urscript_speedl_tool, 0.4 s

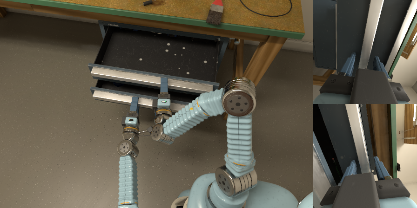R 25 867 559, 2 0 100, 0 -100 0, 55. L -102 974 530, 10 0 99, -1 -100 0, 55. Camera 1053, -1 88 47, 100 1 0

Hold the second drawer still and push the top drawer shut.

speedl(in_tool([-0.001, 0.000, 0.002, 0.00, 0.00, 0.00]), a=5) # right
rq_move(255) # right
speedl(in_tool([0.000, -0.002, 0.001, 0.00, 0.00, 0.00]), a=5) # left
rq_move(255) # left
